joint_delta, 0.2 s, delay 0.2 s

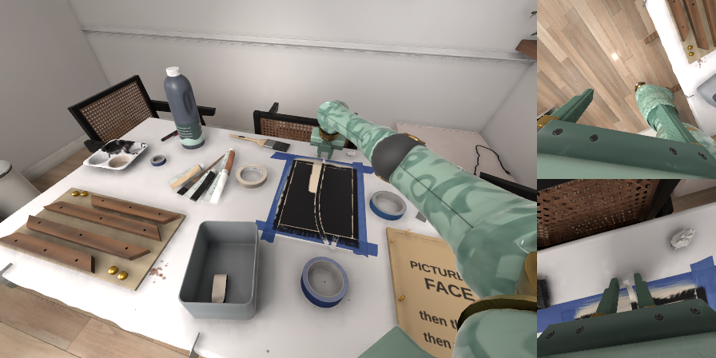R joints 79 36 -55 27 75 -79 58, 663 -542 765, 21 -23 -95, -72 -70 1, 27. L joints 20 136 -6 110 163 -94 38, 385 433 1090, 0 0 -100, 0 -100 0, 110. Torso joints 232. Base. Head -29 44. Camera 184 -39 1270, 63 -35 -69, -48 -88 0

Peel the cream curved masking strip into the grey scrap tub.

R502494500485498509490479 L499502502500502500501500 B500500500
